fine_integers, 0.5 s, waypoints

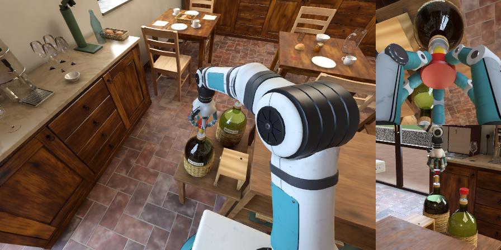R 525 341 431, 0 0 -100, 93 36 0, 42, tips 0 -28 146, 27 -9 146, 17 24 146, -17 24 146, -28 -9 146. Camera 14 217 1040, 60 23 -77, 37 -93 0
52473,34138,43135,-17799,-25886,2,4227,0,-2793,14574,2691,-885,14570,1668,2449,14614,-1722,2437,14558,-2827,-939,14566

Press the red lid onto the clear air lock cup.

52331,34283,41522,-17792,-25878,-46,2755,0,-436,13302,-424,177,12537,-253,-538,12513,184,-296,12607,320,118,12582
